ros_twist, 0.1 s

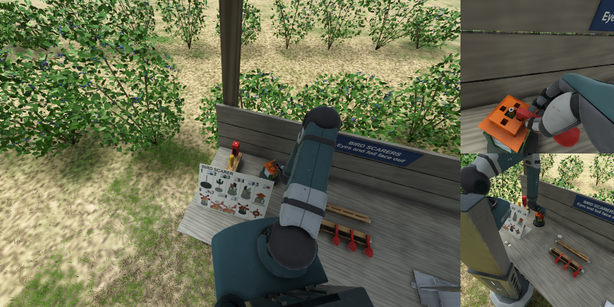R 492 -229 180, 48 24 -85, 35 -93 -7, 7, tips 14 35 124, 21 57 126, 4 58 125. Base. Camera 13 160 1051, 59 -11 -80, -17 -98 0

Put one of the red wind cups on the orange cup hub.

twist: {linear: {x: -0.001, y: -0.004, z: -0.012}, angular: {x: 0.00, y: 0.00, z: 0.00}}
gripper: {position: 0.000}
thumb: {thumb_x: 0.000, thumb_y: 0.000, thumb_z: 0.000}
index: {index_x: 0.000, index_y: 0.000, index_z: 0.000}
middle: {middle_x: 0.000, middle_y: 0.000, middle_z: 0.000}
cmd_vel: {linear: {x: 0.000, y: 0.000}, angular: {z: 0.00}}
